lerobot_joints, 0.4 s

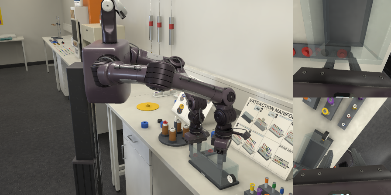R joints 101 41 -124 78 -65 14 -31, 556 -306 170, 0 0 -100, -37 -93 0, 53. L joints 77 7 -115 70 -61 -4 -87, 475 20 28, 0 0 -100, -88 -47 0, 34. Torso joints 931. Base. Camera 355 -1365 810, -9 94 -32, 100 9 -2
{"right_j1.pos": 101.0, "right_j2.pos": 41.1, "right_j3.pos": -124.1, "right_j4.pos": 77.8, "right_j5.pos": -65.3, "right_j6.pos": 13.6, "right_j7.pos": -31.2, "right_grip.pos": 48, "left_j1.pos": 76.7, "left_j2.pos": 7.1, "left_j3.pos": -114.9, "left_j4.pos": 70.3, "left_j5.pos": -60.7, "left_j6.pos": -4.2, "left_j7.pos": -86.8, "left_grip.pos": 31, "t1.pos": 930.7, "forward.pos": 0.0, "left.pos": 0.0, "turn_left.pos": 0.0}

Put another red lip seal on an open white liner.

{"right_j1.pos": 101.0, "right_j2.pos": 41.0, "right_j3.pos": -124.1, "right_j4.pos": 77.7, "right_j5.pos": -65.3, "right_j6.pos": 13.6, "right_j7.pos": -31.2, "right_grip.pos": 48, "left_j1.pos": 76.7, "left_j2.pos": 7.1, "left_j3.pos": -114.9, "left_j4.pos": 70.3, "left_j5.pos": -60.7, "left_j6.pos": -4.2, "left_j7.pos": -86.8, "left_grip.pos": 0, "t1.pos": 930.7, "forward.pos": -0.2, "left.pos": 0.1, "turn_left.pos": 0.0}
